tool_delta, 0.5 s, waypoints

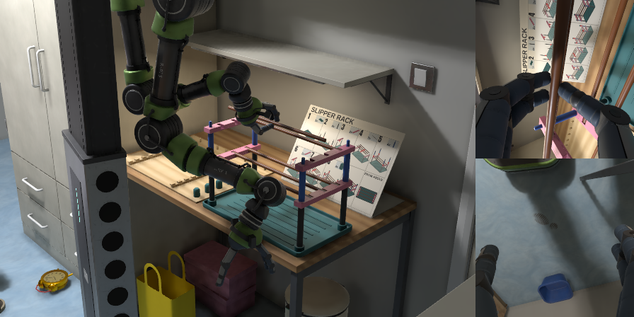R 18 928 1406, 0 100 0, 89 0 45, 126, tips 0 -75 146, 12 74 147, -12 74 147. L 106 676 1880, 62 51 59, -37 86 -35, 7, tips 0 12 145, 12 -12 146, -12 -12 146. Base. Camera 1007, 0 39 92, 100 0 0

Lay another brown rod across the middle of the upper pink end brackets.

R500500500i500500500m500500500 L529514495501502502493t500489496i500509496m500508496 B500500500
